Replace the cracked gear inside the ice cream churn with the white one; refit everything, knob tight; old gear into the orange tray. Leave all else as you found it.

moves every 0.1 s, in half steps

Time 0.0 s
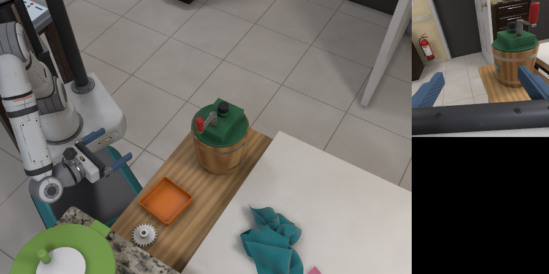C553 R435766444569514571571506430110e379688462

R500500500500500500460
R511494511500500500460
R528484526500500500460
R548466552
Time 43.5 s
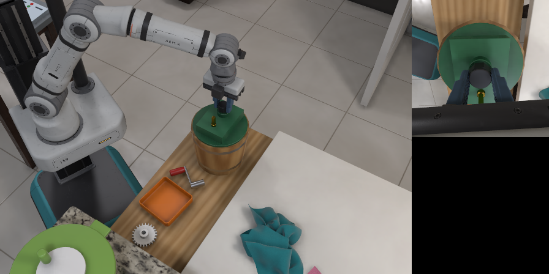C553 R512768477500600500587500450030e421695494

hold
R502498500500486500500
R502498500500444500500
R502498500502402498500
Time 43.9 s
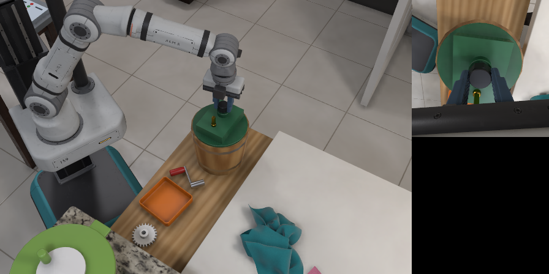C553 R512768477500600500596500472030e421695494

R502498500502380500500
R500498500502376500500
R500498500502376500500
R500496500502376500500
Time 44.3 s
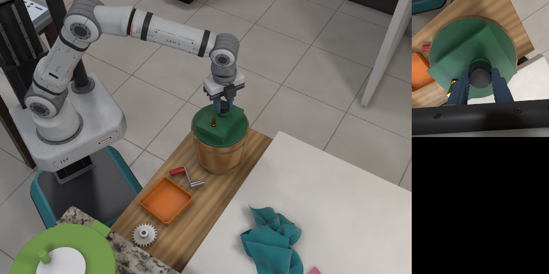C553 R512768477500600500584500555030e422695494

R498496500502376500500
R498496500502378500500
R498496500502378500500
R496496498502378500500
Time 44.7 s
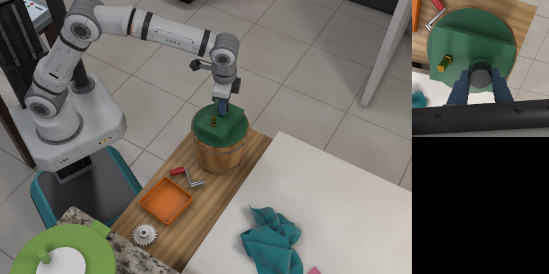C553 R513768477500600500514500599030e422695494

R496496498502376500500
R496496498502376500500
R496496496502376500500
R496496496502378500500
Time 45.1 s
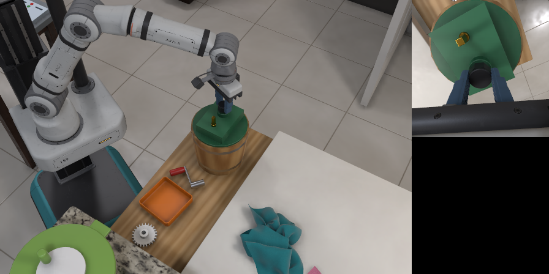C553 R512768478501600500434500575030e421695494

R496496496500378500500
R498496494500378500500
R498494494500378500500
R498494494500378500500
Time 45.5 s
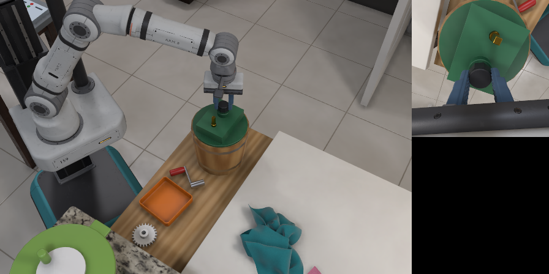C553 R512767478501600500400501500030e421695494

R498496494500376500500
R500498496500376500500
R500498494500378500500
R500500496498392500500
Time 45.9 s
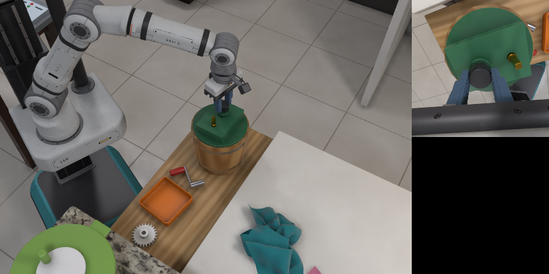C553 R512767478500600501434501424030e421695493

R500500496498434498500
R502500496
R502500496500496500500
hold
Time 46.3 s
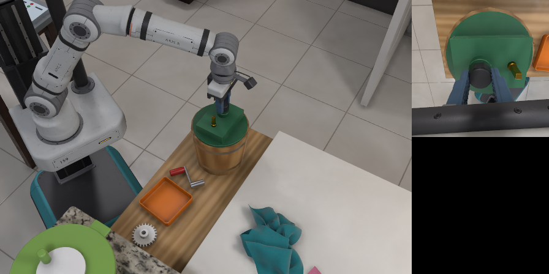C553 R512767477500600501451500413030e421695494

hold
R502478494
R499456484
R494448447498506498500
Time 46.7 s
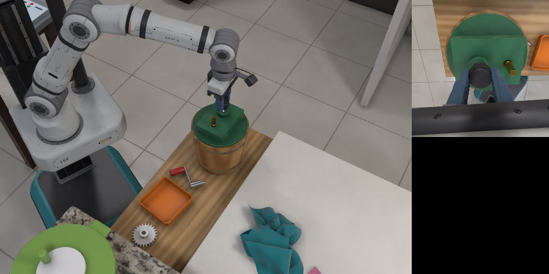C553 R512762475500600500451500413030e421695493

R484460413500510498500
R479490384500516500500
R475522372500522500500
R477560378500526502500
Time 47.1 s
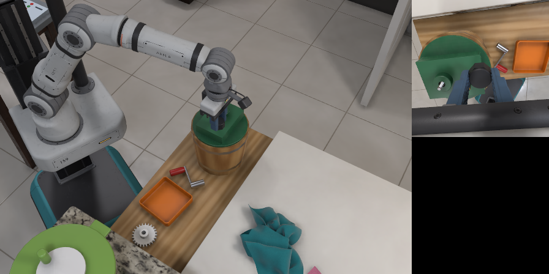C553 R508760456500600501442501418030e420695485

R480586390500526500500
R484608413498526500500
R487620429498526500500
R490630447498526500500
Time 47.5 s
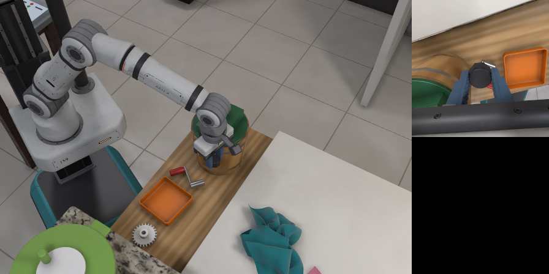C553 R504784435500600501427500432030e423700476

R493638461500524500500
R494640475500522500500
R495634484498520500500
R497616492498512500500
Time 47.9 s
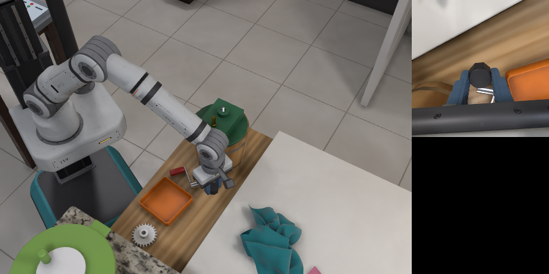C553 R503812430500600500417500444030e430708470

R498592498
R500564500500502498500
R500544500
R500528500
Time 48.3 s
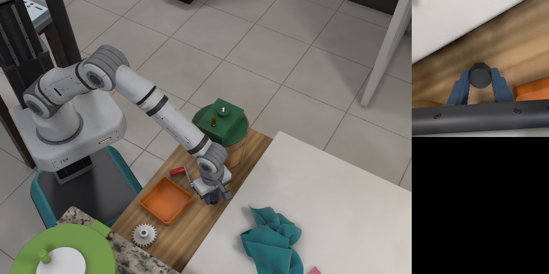C553 R503824430500600501417501445030e435714467

R500518500
hold
R500502502
hold
hold
R500500500
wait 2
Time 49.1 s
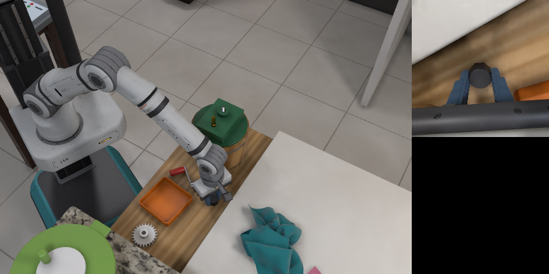C553 R503826430501600500417501445030e435714467

hold
R500500500500500500515
R500500500500500500512
hold
hold
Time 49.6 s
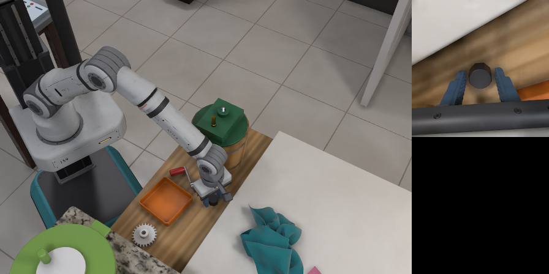C553 R503826430501600500417501445042e435715467

hold
hold
R500474500500500500512
R500444498498500500500
R501404492490498493500
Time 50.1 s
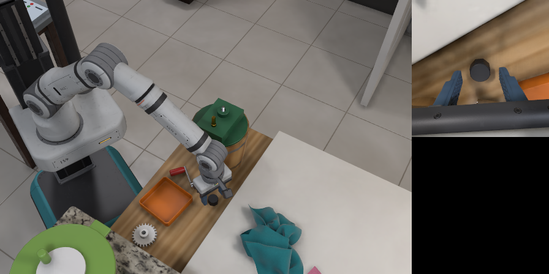C553 R503819429501600499417500445054e434712468

R503380490481496489500
R504364498473492482500
R509362513468492478500
R514364533466490473500
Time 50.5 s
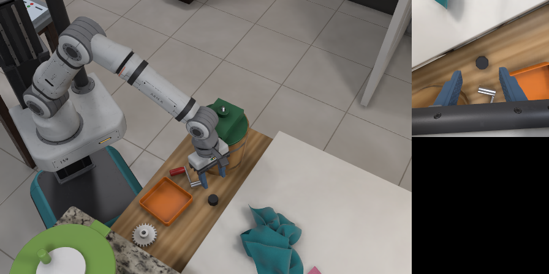C553 R505792430515597480420500441054e421699477

R516370553466490473500
R519382574466492473500
R520396588470492476500
R520412606481494485500
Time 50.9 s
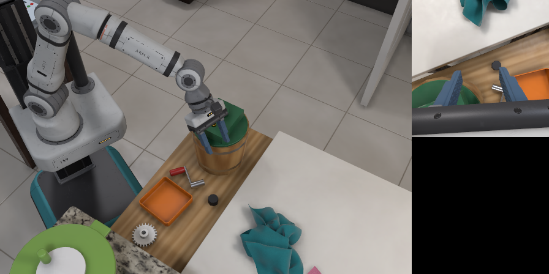C553 R508769446533586461424500436054e406687491

R519428616490498493500
R521448624
R519468622
R515494595
